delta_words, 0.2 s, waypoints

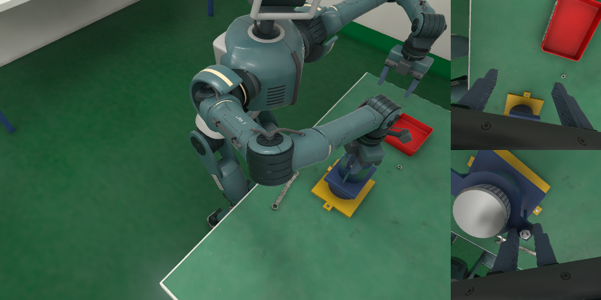R 348 723 502, 1 100 0, 14 0 -99, 21. L 531 679 771, -1 100 0, 75 0 -66, 76. Base. Camera 912, 0 79 61, 100 0 0

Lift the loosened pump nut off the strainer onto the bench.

R up 1 cw 31 L right 0 B500500500
